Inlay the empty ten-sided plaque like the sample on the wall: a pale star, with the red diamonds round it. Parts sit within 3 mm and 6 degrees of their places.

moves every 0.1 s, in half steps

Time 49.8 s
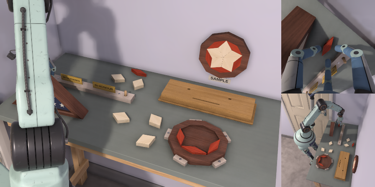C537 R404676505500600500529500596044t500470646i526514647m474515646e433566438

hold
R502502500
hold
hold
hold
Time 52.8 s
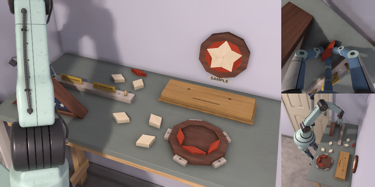C537 R404682504500600500529500596027t500478646i517511646m482511645e432568441

R500472500
R504448500504500502500
R508428501510500503500i497495498m502496499
R518418502519504506500
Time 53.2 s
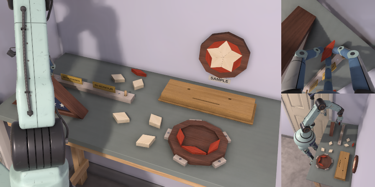C537 R405669505498600506529495595027t500478646i517511646m482511646e434563435

R529420505527506509500
R543438507533508508500
R555458510535508508500
R574478514533512504500
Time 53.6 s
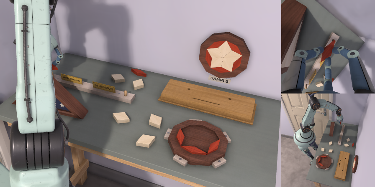C537 R415657507493595531536474589027t500478646i517511646m482511646e443553420

R588492516529516503500
R599498517518518502500
R606500514508520499500i498495499m502496499
R608502512502520498500
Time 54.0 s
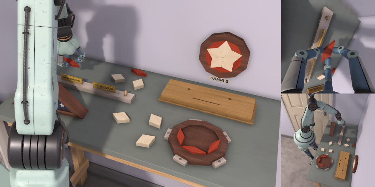C537 R438657511497591542548464580027t500478646i518510646m482511646e449551414

R608502508500520496500
R609500503500522496500
R609500499500522498500
R610500493500522498500
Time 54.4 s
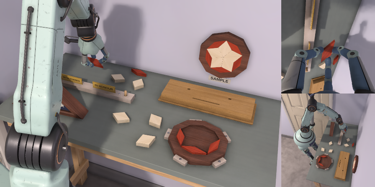C537 R462657511505591542560464571027t500478646i518510646m482511646e453551414

R609500487500522498500
R609500481500522496500m501495499
R606500478500520496500
R603500472500520498500
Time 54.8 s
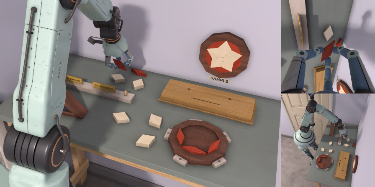C537 R486657507512591540570463561027t500477646i518510646m481510646e458552413

R603500466500522498500
R600500460500520496500
R599500454498518496500
R595502449498516496500
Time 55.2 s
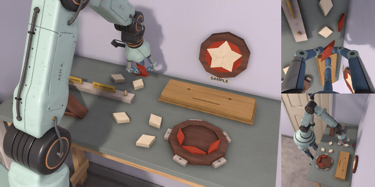C537 R508657497519591537578463551027t500477646i518510646m481510646e462552411

R594502443497514494500
R590504439495510493500
R587504434493508493500
R582506430493504493500
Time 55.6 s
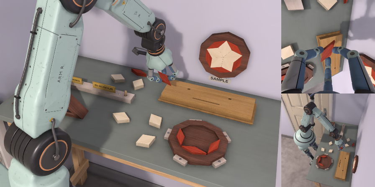C537 R527658483526591533579461547027t500477646i518510646m481510646e465552408

R580508424493502493500
R575510421493502491500
R573510421491504493500
R569512419484504502500
